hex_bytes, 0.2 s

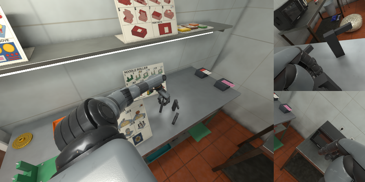R 567 183 -84, 0 100 0, 81 0 58, 96, tips 17 -13 122, 29 106 123, 6 107 125, -18 107 121. L 213 662 564, -4 100 -9, -94 -1 33, 17, tips 17 -28 124, 25 -62 125, 6 -62 125, -13 -42 57. Base. Head 54 43. Camera 769, 0 68 73, 100 0 0

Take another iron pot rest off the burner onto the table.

8008008008008008000008008008008008008008008008008008008007F87FE7DD800800800CBB80081D8048017EA8058007EB802800800800800800800800800
